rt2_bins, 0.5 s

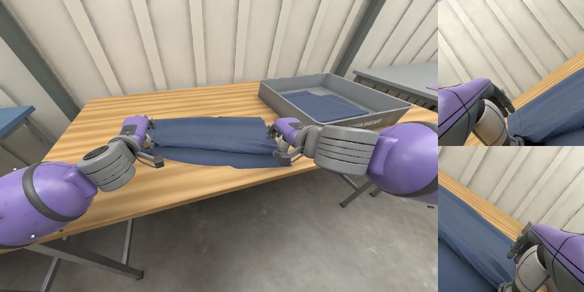R 515 -229 846, 37 -3 -93, 93 -6 37, 43, tips 15 18 124, 21 76 125, 4 76 125, -12 77 122. L 616 153 846, 62 0 -78, -78 -1 -62, 44, tips 15 -17 124, 21 -76 125, 4 -77 125, -12 -77 122. Base. Head -9 43. Camera 210 -12 1151, 72 -11 -68, -15 -99 0

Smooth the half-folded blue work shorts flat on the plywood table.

0 128 129 147 128 142 130 114 128 125 128 128 131 128 128 131 128 128 131 128 121 128 147 128 150 124 115 128 130 128 128 125 128 128 125 128 128 126 128 128 128 128 128 128
